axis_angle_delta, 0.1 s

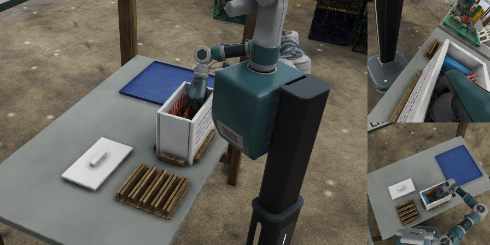R 445 -163 157, -8 -17 -98, -47 87 -11, 0, tips 15 39 125, 17 51 125, 7 44 68, -10 41 61, -21 40 55. Base. Camera -558 764 1063, 63 -52 -58, -61 -79 4

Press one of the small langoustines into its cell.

position: 0.1 -0.1 -0.8; rotation: 1.00 -0.03 0.00 0.6; thumb: 0.0 0.5 -0.2; index: 0.0 -0.4 -0.2; middle: 0.0 0.0 0.0; ring: 0.0 0.0 0.0; little: 0.0 0.0 0.1
base: 0.0 0.0 0.0
